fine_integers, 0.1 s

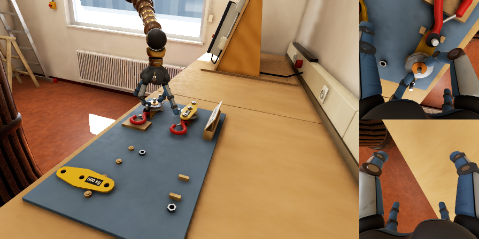R 353 -670 1252, 1 -1 -100, 17 -99 1, 195, tips 0 -110 179, 109 0 179, 0 109 179, -109 0 179. L 552 296 1002, 0 0 -100, -54 -84 0, 45, tips 0 33 162, 134 0 167, 1 -32 163, -134 0 167. Base. Camera 771 -603 1416, -9 88 -47, 99 15 8
35277,-66957,125241,31225,2702,121,19540,0,-10960,17892,10940,2,17898,0,10940,17898,-10937,2,17899,55185,29613,100192,30134,-8819,4,4538,0,3285,16234,13436,-1,16677,54,-3213,16260,-13404,-4,16707,0,0,0

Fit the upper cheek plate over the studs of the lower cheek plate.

35283,-66955,125236,31225,2703,120,19540,0,-10955,17894,10935,2,17900,0,10935,17900,-10935,2,17900,55179,29625,100257,30136,-8820,6,4583,0,3304,16239,14533,-1,15805,40,-3258,16300,-14456,-4,15893,-11,4,-5
